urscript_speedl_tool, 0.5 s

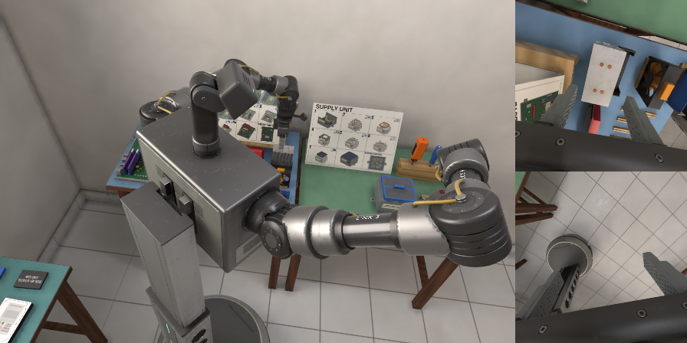R 495 809 554, 0 100 0, 69 0 -72, 110. L 155 1116 1251, -1 100 0, -10 0 -100, 64. Base. Camera 2129, 3 73 69, 100 -4 0

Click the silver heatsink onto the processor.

speedl(in_tool([0.000, 0.001, 0.000, 0.00, 0.00, 0.00]), a=5) # right
rq_move(0) # right
speedl(in_tool([0.026, -0.004, 0.028, -0.01, 0.00, 0.06]), a=5) # left
rq_move(107) # left
set_base([0.000, 0.000, 0.000])
